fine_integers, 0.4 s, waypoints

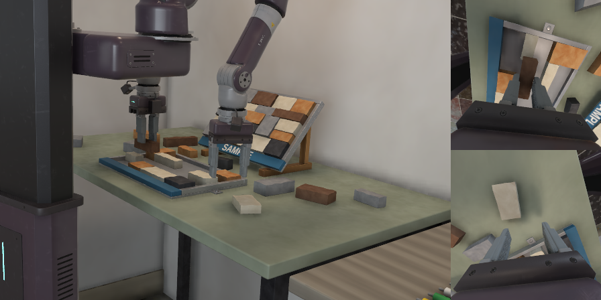R 245 -234 76, 0 1 -100, -79 62 1, 65. L 344 121 90, 0 0 -100, 98 -22 0, 28. Base. Camera -817 -956 413, 80 55 -22, 58 -82 5
24538,-23393,7611,-13732,28195,220,6519,34377,12075,8954,-24498,-19657,-78,2818,0,0,0

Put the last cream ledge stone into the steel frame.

23656,-29671,5579,-12856,28667,-26,6519,33463,10176,7628,-25061,-19052,-67,1738,-2,-3,-4
